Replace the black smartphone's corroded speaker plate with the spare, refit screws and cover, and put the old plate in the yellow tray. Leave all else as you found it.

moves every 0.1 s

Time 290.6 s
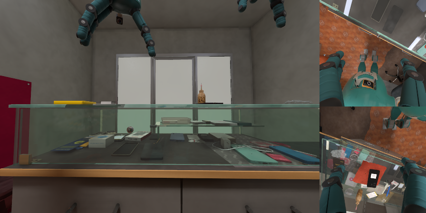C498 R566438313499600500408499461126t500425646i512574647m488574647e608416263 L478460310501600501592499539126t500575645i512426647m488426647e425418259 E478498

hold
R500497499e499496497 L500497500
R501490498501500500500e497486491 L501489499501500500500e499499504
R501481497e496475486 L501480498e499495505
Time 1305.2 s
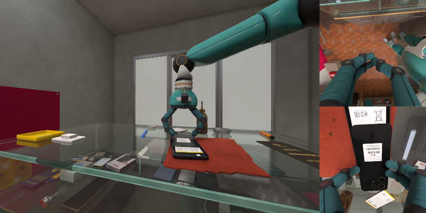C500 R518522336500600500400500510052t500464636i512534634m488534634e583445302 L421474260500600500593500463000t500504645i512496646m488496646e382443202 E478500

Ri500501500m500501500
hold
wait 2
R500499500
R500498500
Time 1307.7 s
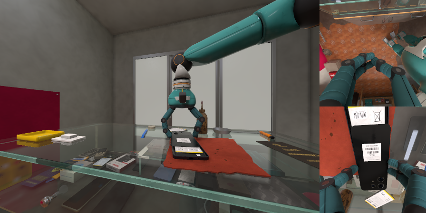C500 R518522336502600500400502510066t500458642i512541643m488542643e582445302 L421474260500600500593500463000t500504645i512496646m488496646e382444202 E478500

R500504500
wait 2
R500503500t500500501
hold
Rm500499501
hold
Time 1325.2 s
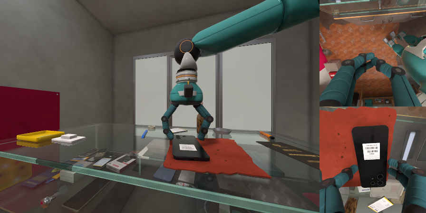C500 R518520323500600500401500510066t500458642i512541643m488541643e587441299 L421474260500600500593500463000t500504645i512496646m488496646e382444202 E478500

R500510500
R500507500
R500504500
hold
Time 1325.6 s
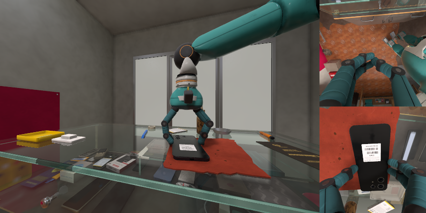C500 R518523323500600500401500510066t500457642i512541643m488541643e587443300 L421474260500600500593500463000t500504645i512496646m488496646e382444202 E478500

hold
hold
Rt500505500i500497500m500497500
Rt500506500i500496500m500496500
hold
hold
Rt500505499
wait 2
R500501500
R500500500
R500498500
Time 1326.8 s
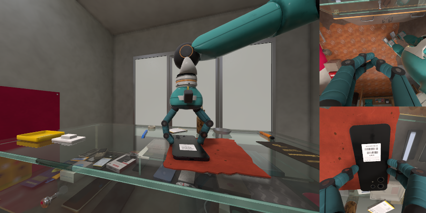C500 R518522323500600500401500510063t500460641i512540643m488540643e587442300 L421474260500600500593500463000t500504645i512496646m488496646e382444202 E478500

R500497500t500505499i500496499m500496499
Rt500504499i500496499m500496499
Rt500504499m500497499
Rt500496499i500501496m500501496
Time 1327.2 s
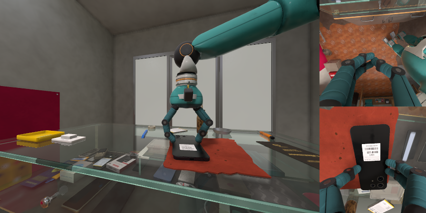C500 R518521323500600500401500510053t500465640i512535642m488536642e587442300 L421474260500600500593500463000t500504645i512496646m488496646e382444202 E478500

Rt500498494i500500493m500500493
Ri500500493m500500493
Rt500501495i500499496m500499496
hold
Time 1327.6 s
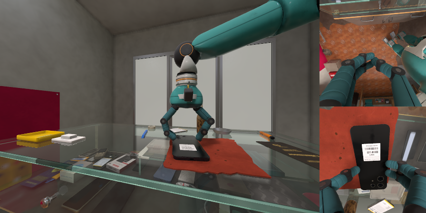C500 R518521323500600500401500510053t500464634i512535635m488535635e587442299 L421474260500600500593500463000t500504645i512496646m488496646e382444202 E478500

Rt500501501i500499500m500499500
Rt500502504i500496499m500496499
Rt500499501i500500499m500500499
R500495500t500496503i500509510m500509510 L500500500t500501500i500499500m500498500
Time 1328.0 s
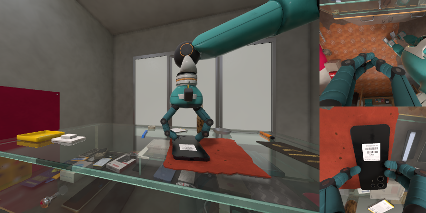C500 R518522323500600500401500510050t500465636i512532634m488532634e587442299 L421474260500600500593500463000t500504645i512496646m488496646e382444202 E478500

R500482499t500486509i500514512m500513512 Lt500519504i500482504m500481504
R502472496t500479509i500518509m500518509 Lt500541504i500465504m500464504
R506469490t500482506i500515504m500516504 Lt500551500i500453500m500453500
R511470483i500511502 Lt500537497i500463497m500463497
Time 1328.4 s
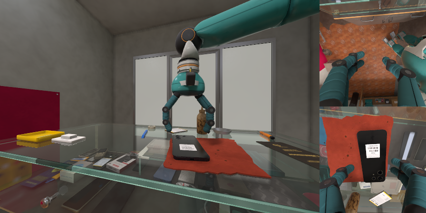C500 R519511321500600500401500510090t500445645i512552646m488552646e590439297 L421474260500600500593500463059t500541649i512465651m488464650e383444202 E478500

R515472476e521487483 Li500477496
R518473472i500502500
R519473470499500500500
R519474470
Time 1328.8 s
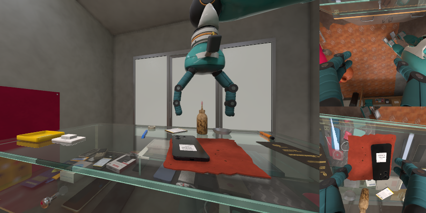C500 R527499310500600501401500510099t500441646i512558647m488558647e600435289 L421474260500600500593500463099t500559646i512443647m488443647e382444202 E478500

R518474470
R518473471
R518474471499499500500
R516478475
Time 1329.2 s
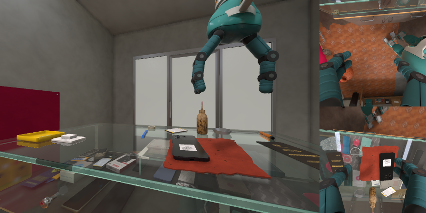C500 R535487297499600501401499510099t500441646i512558647m488558647e609434281 L421474260501600500593500463100t500559646i512442647m488443647e383444202 E478500

R508488487
R502497497
hold
hold
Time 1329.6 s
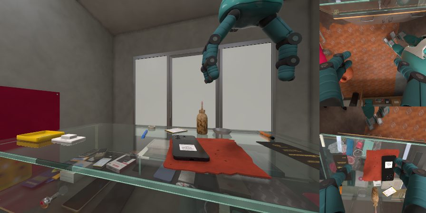C500 R537484294500600500400500510099t500441646i512558647m488558647e612434279 L421474260500600500593500463100t500559646i512442647m488443647e383444202 E478500

hold
hold
hold
hold
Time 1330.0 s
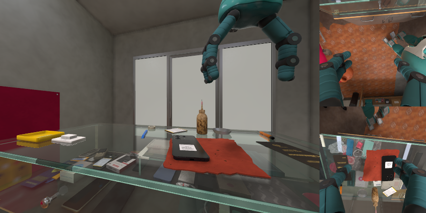C500 R537484294500600500400500510099t500441646i512558647m488558647e611434280 L421474260500600500593500463100t500559646i512442647m488443647e382444202 E478500

hold
hold
hold
hold
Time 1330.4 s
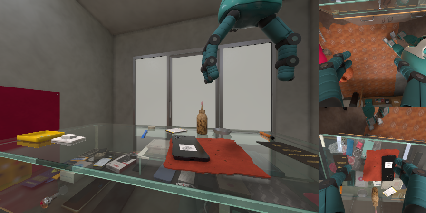C500 R537484294500600500400500510099t500441646i512558647m488558647e611434280 L421474260500600500593500463100t500559646i512442647m488443647e382444202 E478500

hold
hold
hold
hold
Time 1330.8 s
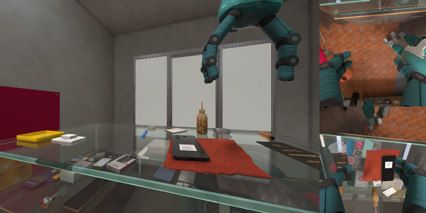C500 R537484294500600500400500510099t500441646i512558647m488558647e611434280 L421474260500600500593500463100t500559646i512442647m488443647e382444202 E478500

done
